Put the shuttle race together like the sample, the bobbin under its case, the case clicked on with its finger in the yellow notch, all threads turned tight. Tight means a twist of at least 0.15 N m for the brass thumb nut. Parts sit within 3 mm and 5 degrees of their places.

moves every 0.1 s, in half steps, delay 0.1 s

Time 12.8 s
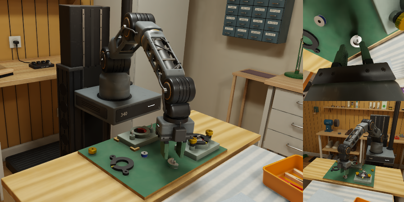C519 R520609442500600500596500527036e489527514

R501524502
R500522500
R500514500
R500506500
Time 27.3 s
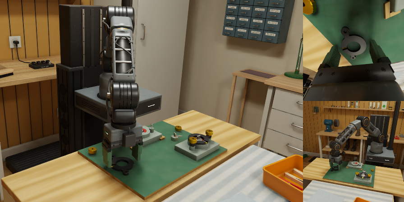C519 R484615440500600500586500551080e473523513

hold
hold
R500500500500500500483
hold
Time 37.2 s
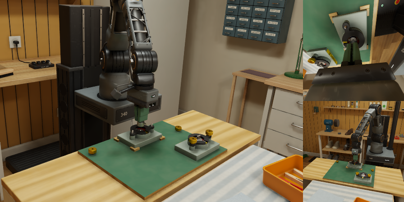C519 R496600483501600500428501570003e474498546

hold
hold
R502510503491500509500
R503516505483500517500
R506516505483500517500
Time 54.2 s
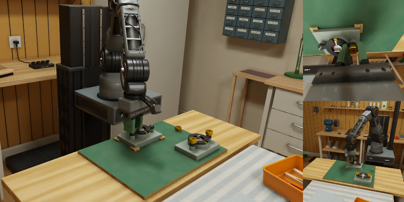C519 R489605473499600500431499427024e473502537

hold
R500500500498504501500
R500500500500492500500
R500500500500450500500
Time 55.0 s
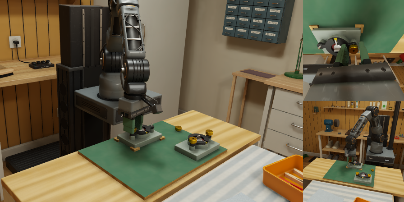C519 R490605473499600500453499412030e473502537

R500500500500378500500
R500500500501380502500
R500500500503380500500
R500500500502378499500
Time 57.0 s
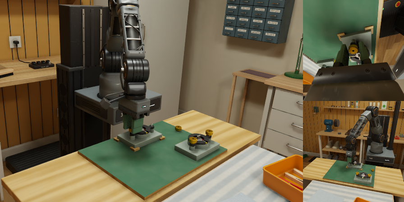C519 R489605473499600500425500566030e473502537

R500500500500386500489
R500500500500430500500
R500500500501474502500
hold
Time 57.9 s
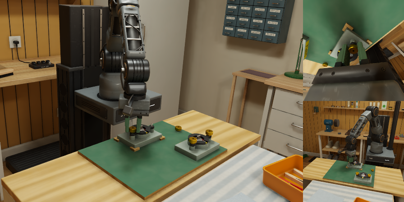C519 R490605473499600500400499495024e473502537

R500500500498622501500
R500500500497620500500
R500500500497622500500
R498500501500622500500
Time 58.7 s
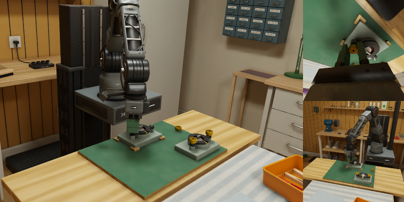C519 R490605473499600500508500600024e473502537

R498500501500622500500
R498500501500622500500
R498498501498620501500
R498498501498620501500
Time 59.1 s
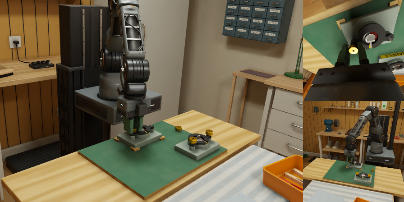C519 R490605473499600500584501555024e473502536

R500498503498622501500
R500498503498620501500
R500498503498622501500
R500498500497622500500
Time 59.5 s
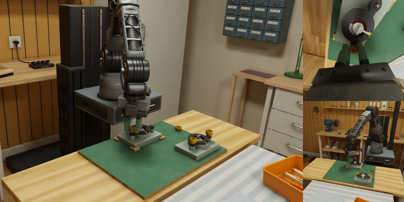C519 R489605473499600500595501470024e473502537

R500498500497622500500
R500498500499620498500
R500498500500620500500
R500498500498622501500
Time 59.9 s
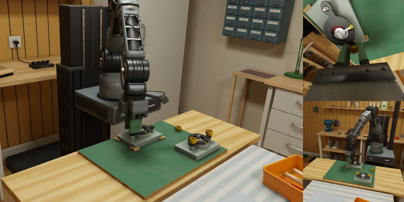C519 R489605473499600500536500407024e473502537

R500498500498620501500
R500498500497620500500
R500498500497622500500
R500498500498612501510
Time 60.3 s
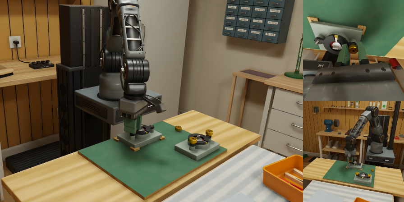C519 R489605473499600500448500414024e473502536

R500498500498570501506
hold
R500498500500504500500
R500500500500492500500
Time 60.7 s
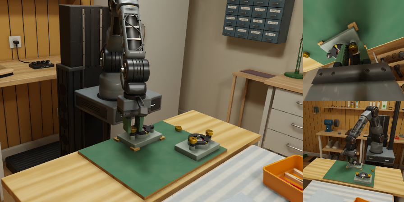C519 R489604473499600499412499453034e473502537

R500502500500450500500
R500500500502404499500
R500500500503384500500
R500500500500382500500
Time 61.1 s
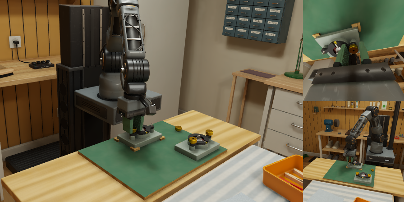C519 R490605473499600500435499424030e473502537

R501500502502380499500
R498500501502378499500
R499500498502380499500
R500500500500380500500
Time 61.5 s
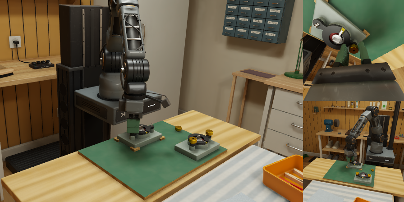C519 R489605473499600500517500401030e473502537

R501500502501380502500
R500500500501380502500
R500500500502380499500
R500500500502378499500
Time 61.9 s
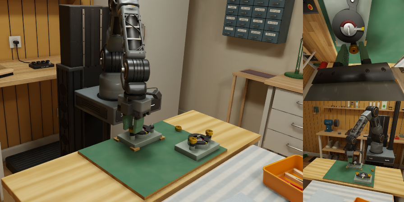C519 R490605473499600500588501452030e473502537

R500500500503378500500
R500500500501380502500
R500500500500380500500
R500500500502378499500
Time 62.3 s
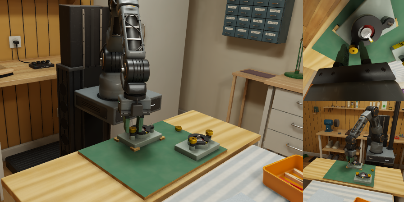C519 R490605473499600500592501538030e473502537

R500500500503378500500
R500500500503378500500
R500500500502378499500
R500500500502380499500
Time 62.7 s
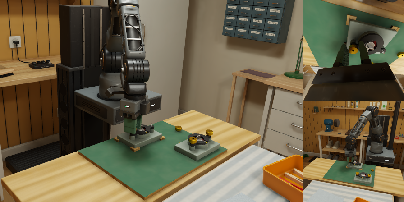C519 R490605473499600500527500596030e473502537

R500500500500380500500
R500500500500380500500
R500500500502380499500
R500500500502380499500
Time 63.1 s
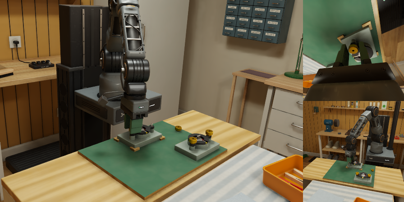C519 R490605473499600500442500581030e473502537

R500500500500380500500
R500498500500388500489
R500498500500430500500
R500500500500474500500
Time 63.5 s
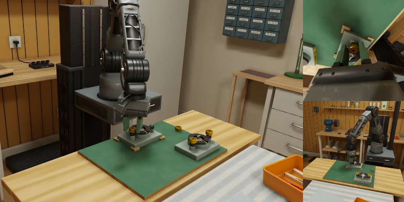C519 R490605473499600500400499507030e473502537

hold
hold
R500500500
hold
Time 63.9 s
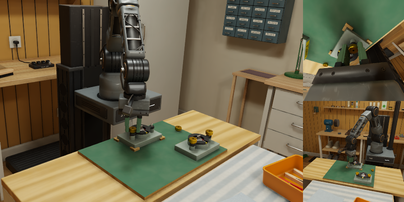C519 R490605473499600499400499496024e473502537

hold
R500500500500550500500
R500500500500600500500
R500500500500620500500
R500500500498620501500
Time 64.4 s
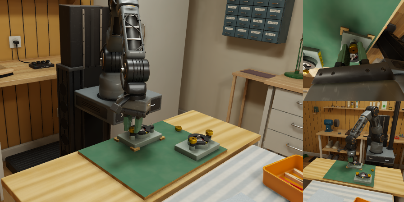C519 R490605473499600500409499542024e473502537

R500500500498620501500
R500500500498620501500
R498500501499622498500
R498500501497620500500
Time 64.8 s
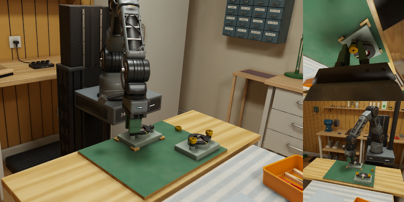C519 R490605473499600500476500597024e473502537

R498500501498620501500
R498500501500620500500
R498500501500620500500
R498500501498620501500
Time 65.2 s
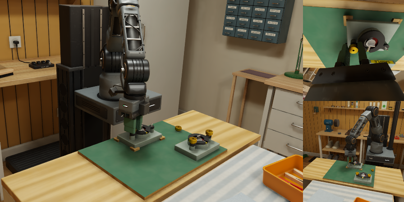C519 R490605473499600500561501579024e473502537

R498500501498620501500
R500500503498622501500
R500500503500622500500
R500500503500620500500
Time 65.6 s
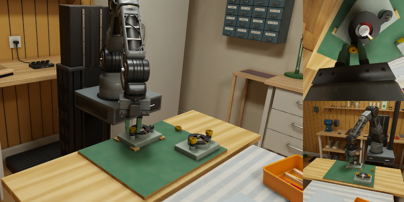C519 R490605473499600500600501502024e473502537

R500500503498620501500
R500500503498620501500
R501500502499620498500
R501500502499622498500
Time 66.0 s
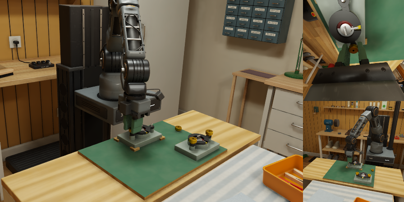C519 R489605473499600500564501423024e473502537

R500500500498622501500
R500500500498622501500
R500498500497620500500
R500498500497622500500
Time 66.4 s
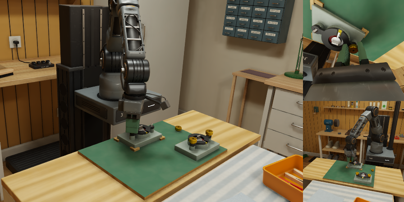C519 R489605473499600500480500402024e473502536

R500498500498622501500
R500498500500614500510
R500498500498572501506
R500498500498526501500
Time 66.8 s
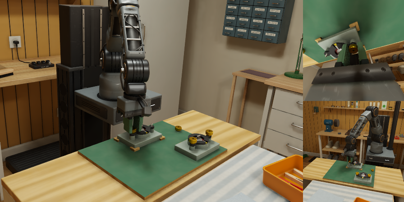C519 R489605473499600500414500449024e473502536

hold
hold
hold
R500502500500492500500
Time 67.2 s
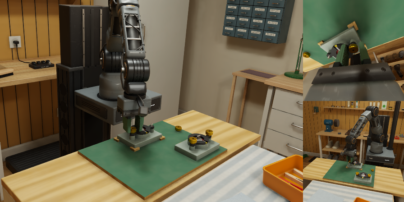C519 R489604473499600500412499453030e473502537

R500502500502450499500
R500500500502406499500
R500500500502384499500
R500500500500380500500
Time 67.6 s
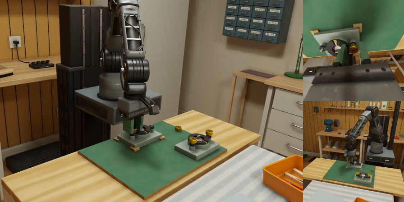C519 R489605473499600500442499418030e473502536

R500500500500380500500
R500498500502380499500
R500500500503378500500
R500500500503380500500
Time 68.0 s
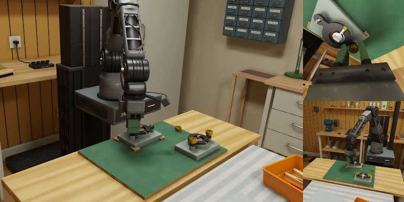C519 R489604473499600500528500404030e473502537

R500500500502380499500
R500500500502380499500
R500500500500380500500
R500500500500380500500
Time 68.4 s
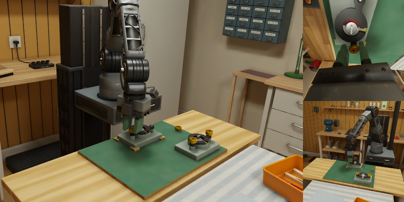C519 R489605473499600500593501462030e473502537

R500500500502380499500
R500500500503380500500
R500500500501382502500
R500500500500380500500
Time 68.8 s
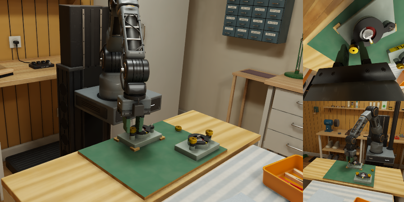C519 R490605473499600500587501549030e473502537

R500500500502380499500
R500500500502378499500
R500500500502378499500
R500500500500378500500
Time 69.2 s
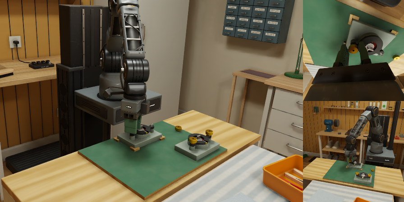C519 R490605473500600500517500599030e473502537

R500500500501380502500
R500500500501380502500
R500500500502380499500
R500500500502380499500
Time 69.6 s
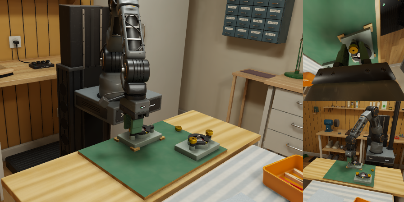C519 R490605473499600500433499575030e473502537

R500500500500380500500
R500500500500386500489
R500498500500428500500
R500498500500474500500
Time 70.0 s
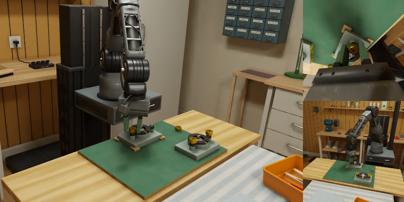C519 R490605473499600499400499501030e473502537

hold
hold
hold
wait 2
R500500500500550500500
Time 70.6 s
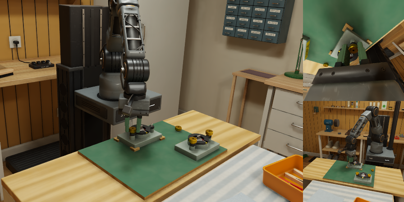C519 R490605473499600499400499496024e473502537

R500500500500600500500
R500500500500618500500
R500500500500620500500
R500500500498620501500
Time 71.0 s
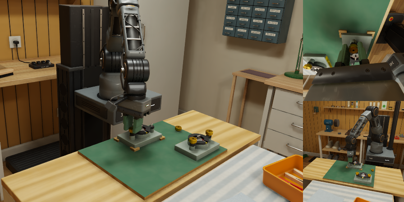C519 R490605473499600500421499561024e473502537

R500500500498620501500
R500500500497622500500
R500500500497620500500
R500500500498618501500
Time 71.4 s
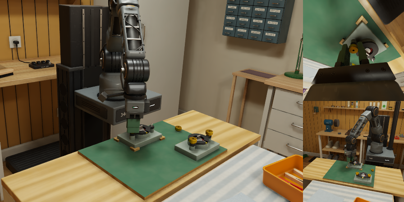C519 R490605473499600500499500600024e473502537

R500500500500618500500
R500500500497620500500
R500500500497622500500
R500500500498620501500
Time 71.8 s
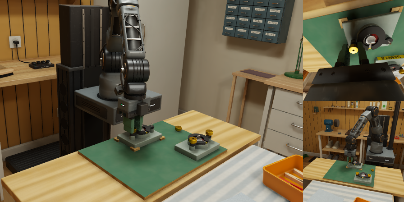C519 R490605473499600499577501564024e473502537

R500500500500620500500
R500500500500620500500
R500500500497620500500
R500500500497620500500
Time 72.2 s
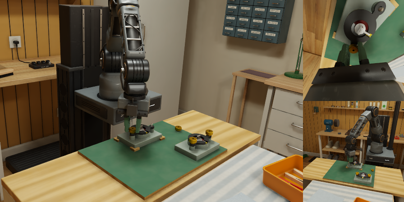C519 R490605473499600500598501480024e473502536

R500500500498622501500
R500500500500622500500
R500500500500620500500
R500500500498620501500
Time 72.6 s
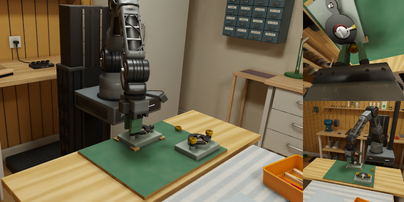C519 R489605473499600500545501411024e473502536

R500500500498620501500
R500500500497620500500
R500500500497622500500
R500500500498622501500
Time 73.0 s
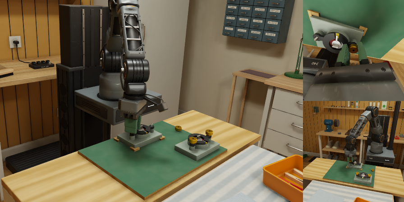C519 R489605473499600500459500409024e473502536

R500500500498612501510
R500500500498570501506
R500500500498526501500
hold
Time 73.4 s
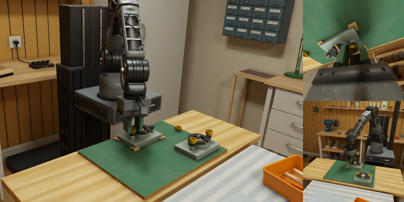C519 R489605473499600500412499452033e473502536

R500498500500492500500
R500498500500454500500
R500500500502414499500
R500500500502394499500
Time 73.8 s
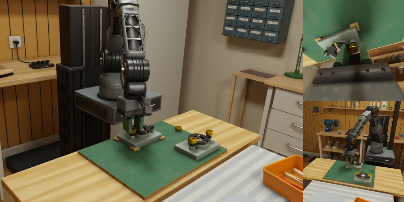C519 R490605473499600500424499435030e473502537

R500500500502390499500
R500500500500390500500
R500500500500390500500
R500500500501392502500
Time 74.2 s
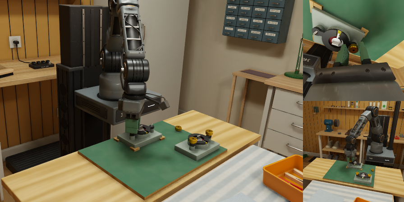C519 R490605473499600499496499400030e473502537

R498500501503390500500
R500500500502390499500
R500500500502390499500
R500500500500392500500
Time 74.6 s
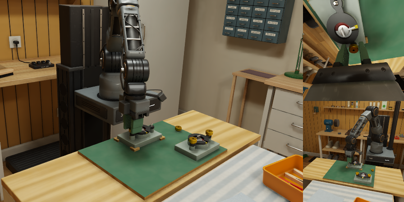C519 R489605473499600500569500428030e473502537

R500500500500390500500
R500500500503390500500
R500500500503390500500
R500500500500390500500
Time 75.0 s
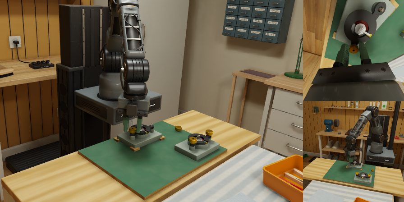C519 R489605473499600500600501501030e473502537

R500500500500398500483
R500500500500436500500
R500500500500476500500
hold
